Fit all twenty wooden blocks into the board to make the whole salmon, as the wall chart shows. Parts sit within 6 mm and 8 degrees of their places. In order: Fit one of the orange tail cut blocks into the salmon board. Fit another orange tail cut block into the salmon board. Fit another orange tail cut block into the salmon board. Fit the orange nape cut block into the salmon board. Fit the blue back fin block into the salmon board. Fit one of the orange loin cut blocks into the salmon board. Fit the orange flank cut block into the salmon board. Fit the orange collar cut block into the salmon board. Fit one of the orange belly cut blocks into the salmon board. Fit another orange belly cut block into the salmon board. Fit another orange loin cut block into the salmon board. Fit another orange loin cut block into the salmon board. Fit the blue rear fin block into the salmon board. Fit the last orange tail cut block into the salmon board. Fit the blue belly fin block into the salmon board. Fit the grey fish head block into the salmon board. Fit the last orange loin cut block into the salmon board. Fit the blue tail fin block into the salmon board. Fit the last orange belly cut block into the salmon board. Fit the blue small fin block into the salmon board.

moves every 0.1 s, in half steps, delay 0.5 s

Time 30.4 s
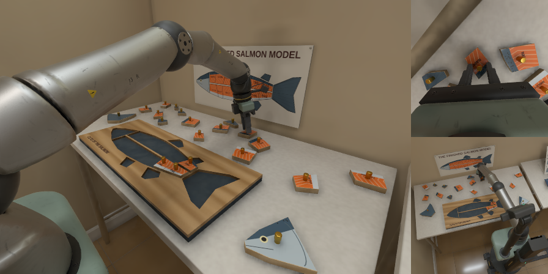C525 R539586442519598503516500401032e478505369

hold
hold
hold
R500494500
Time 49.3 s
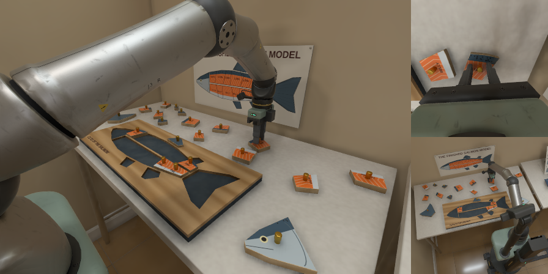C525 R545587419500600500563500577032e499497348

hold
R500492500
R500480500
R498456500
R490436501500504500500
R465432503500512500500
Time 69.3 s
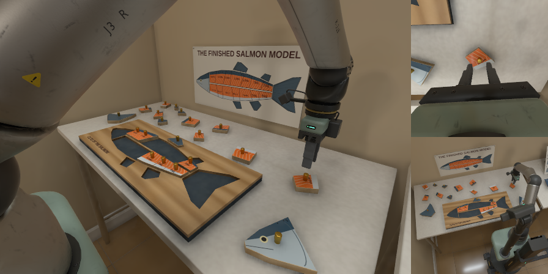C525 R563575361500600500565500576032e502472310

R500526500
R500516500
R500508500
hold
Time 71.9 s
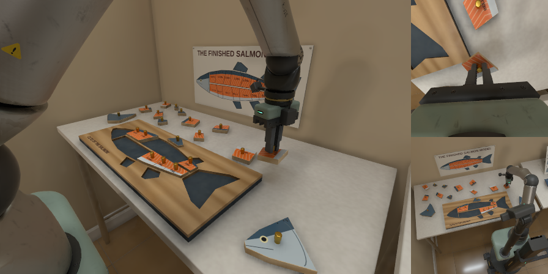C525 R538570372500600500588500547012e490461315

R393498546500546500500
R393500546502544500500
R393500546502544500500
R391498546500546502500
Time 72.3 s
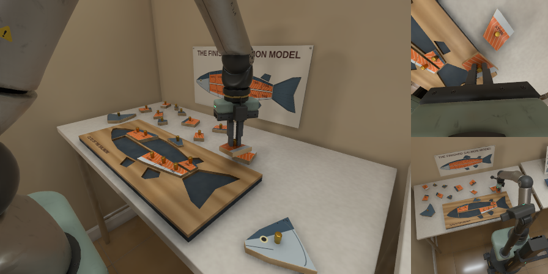C525 R514570382500600500599500515012e477455322

R391500546500546502500
R393500546500546500500
R393500546500546500500
R393500546500544502500
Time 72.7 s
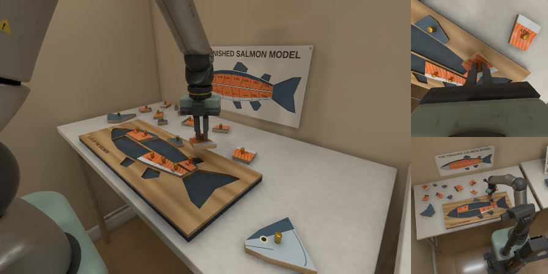C525 R491570392500600501598500480012e465452328

R393500546500546502500
R393500546502546500500
R393500546502546500500
R391500546500546500500
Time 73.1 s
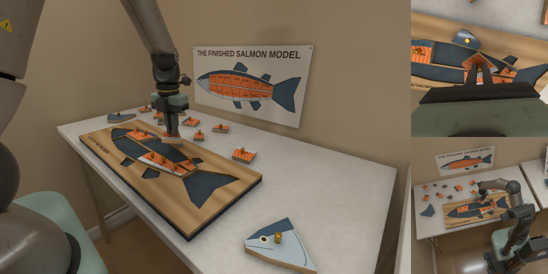C525 R467570403501600500585500448012e454452335

R395500544500544500500
R408502538500538500500
R425506532502532500500
R453520522502520500500
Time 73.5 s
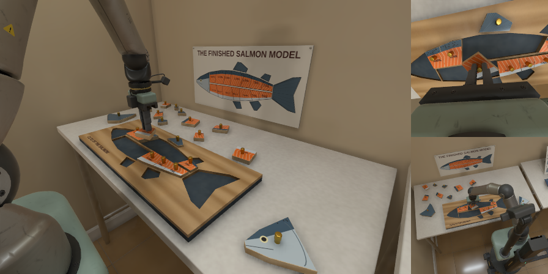C525 R443570413500600500562500422012e443454342

R479532509500508500500
R494528503500504502500
R498518500
R500512498
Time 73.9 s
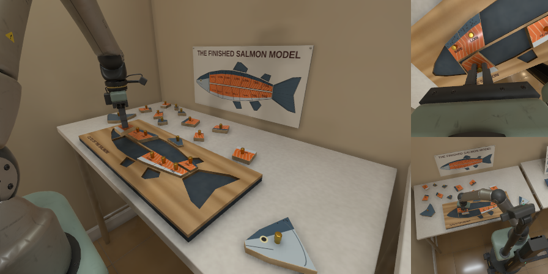C525 R422571422501600500535500406012e431458349

R502512500
R502508500
R500506500
hold
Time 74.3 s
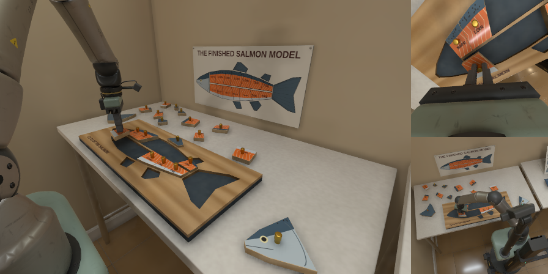C525 R417576424500600500528500404012e427462353

hold
hold
R500502500
R500504498
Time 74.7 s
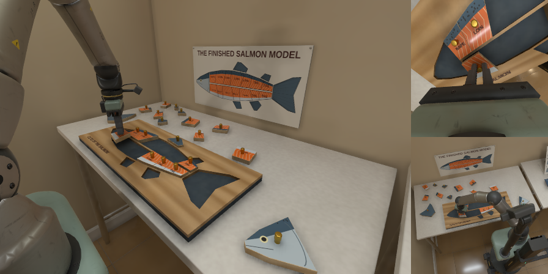C525 R417578424500600500528500404012e427463354

R500506498498500498500
R500506500
R500508502500500500500
R502508500
R500508498
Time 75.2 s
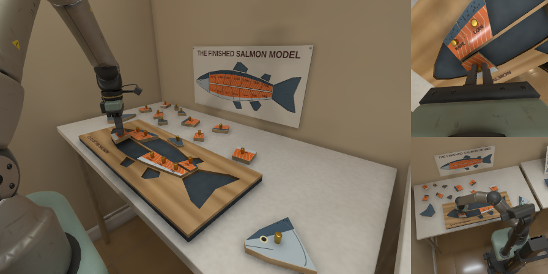C525 R417579424500600500528500404012e427463354

R498508500
R496508503
R495506507
R495504505
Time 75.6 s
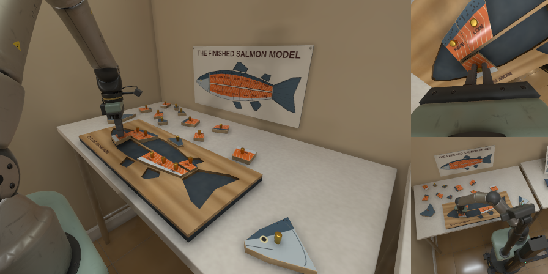C525 R417581424501600500528499404012e426464355

R497502504
hold
hold
hold
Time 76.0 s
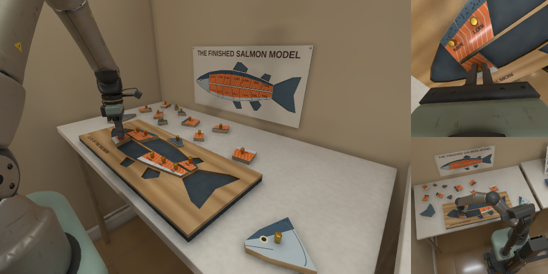C525 R416583424501600500528499404012e426465356

R500500500500500500512
hold
hold
hold
R500496500
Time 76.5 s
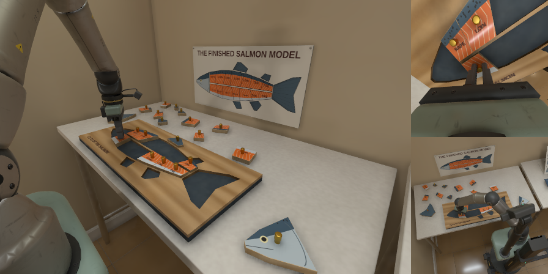C525 R416583425501600500528499404012e426466357

R500488500
R504474501
R510460501
R531462506500500500508
R561476512500502500500
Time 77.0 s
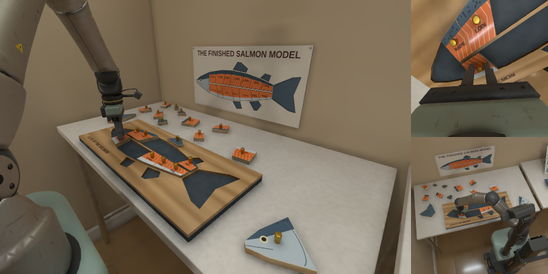C525 R416583425501600500528499404024e426466357

R589490516
R605498518
R612500521500502500500
R616500522
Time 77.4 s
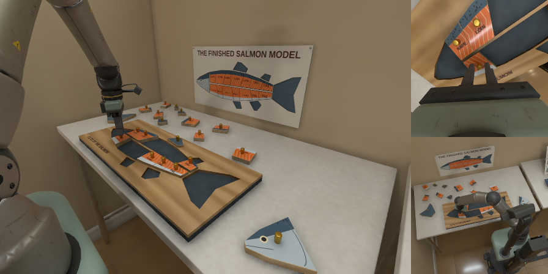C525 R417578425501600500528500404024e426463354

R616500522500502500500
R616500522
R616500524500502500500
R616500522
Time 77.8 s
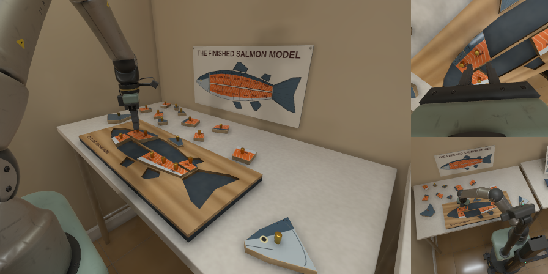C525 R434574428501600500528500404032e434463355

R610502521502502500500
R598500519
R573500514
R541504508
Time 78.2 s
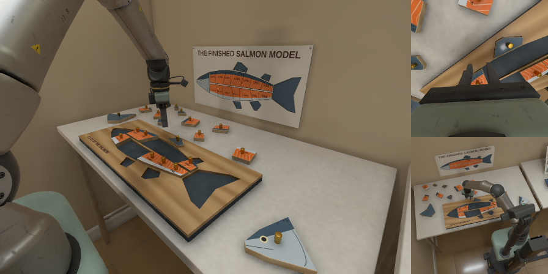C525 R460574433500600499526499403032e446468358

R518506502
hold
hold
hold
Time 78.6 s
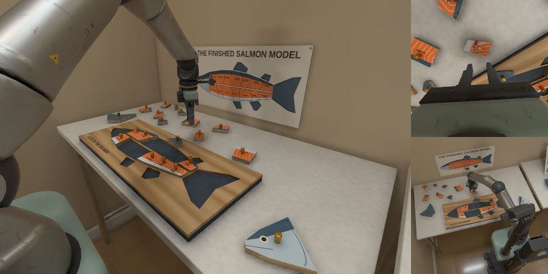C525 R484574438500600500525500403032e458475361

hold
R500514500
R500528500
R500540500
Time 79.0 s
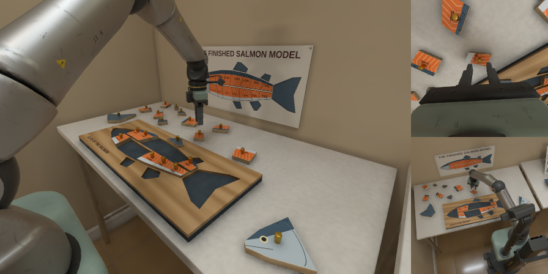C525 R490575439500600500525500403032e461478362

R500544500
R500538502
R500526500
R500514500
R500508500
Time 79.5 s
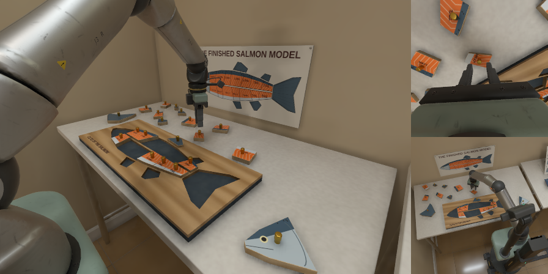C525 R490578439500600500525500403032e461479363

hold
hold
R500500500500502500468
hold
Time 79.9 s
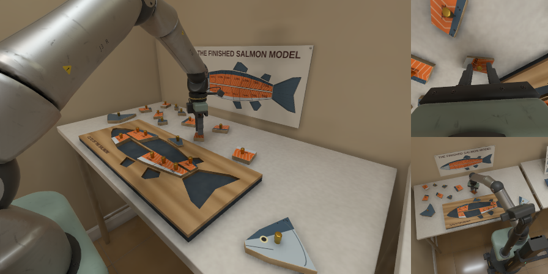C525 R490586439500600500525500403032e462482365

hold
hold
hold
hold
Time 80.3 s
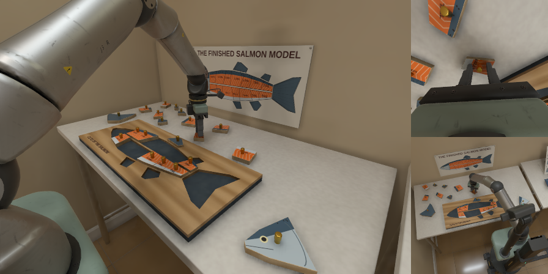C525 R490587439500600500525500403032e462483365

R500492500
R500482500
R498460500
R496440499500496500500
R485434494500482500500
R471442490500468500500
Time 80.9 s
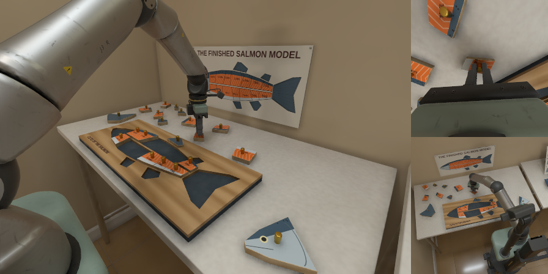C525 R490587439500600500524500403012e462483365

R455464486498452500500
R444484482498438500500e495472477
R438496482500432500500
R438498480500432500500
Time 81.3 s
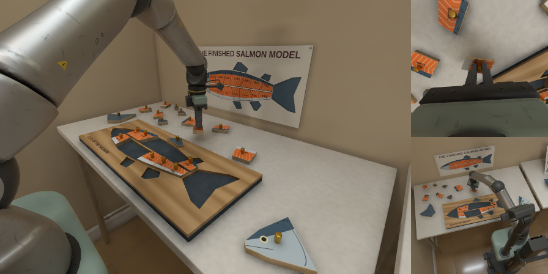C525 R489577438500600501527501404012e461479363

R438500480500432500500
R438500480498432500500
R438500480500430500500
R438500480500430500500
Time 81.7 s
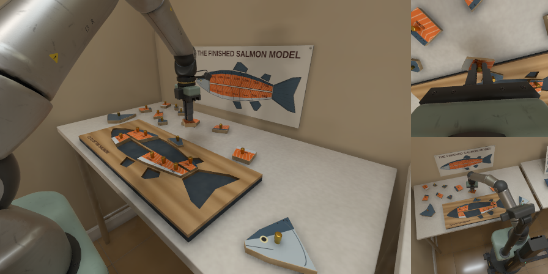C525 R479570435500600500562500422012e459471357

R438500480498432500500
R436500479498432500500
R438500480500432502500
R438498480500432502500
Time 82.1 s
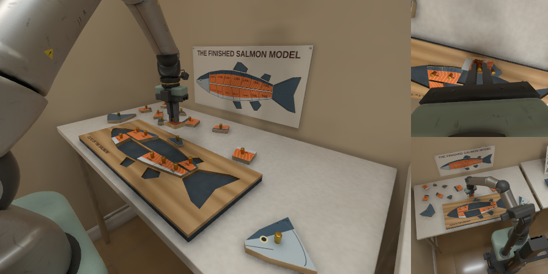C525 R465570431500600500593500464012e456466353

R438500480500430500500
R436500479500430500500
R438500480500432500500
R440500482500432500500
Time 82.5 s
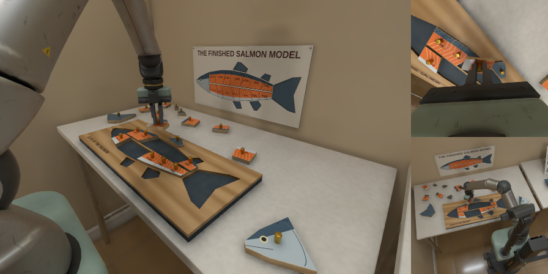C525 R451570426500600500599500516012e455463350

R442500482498436500500
R446502483498442500500
R461514487500458502500
R477522493500476502500
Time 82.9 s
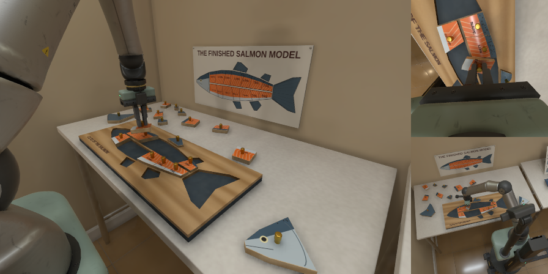C525 R437570422500600500577500564012e453461348

R490524497500490500500
R496520497
R500514498
R502510500500500500500
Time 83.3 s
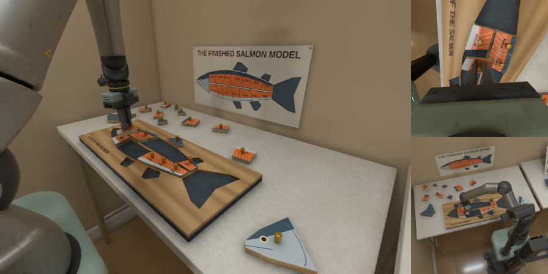C525 R425571418500600500540500592012e452461348

R500508502
R500506502
hold
hold
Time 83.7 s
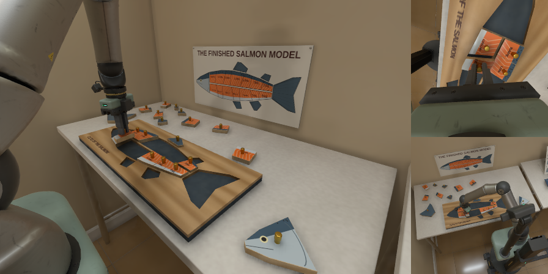C525 R423576417500600500533500594012e452463351

hold
R500502498500498500500
R500504498
R500506500
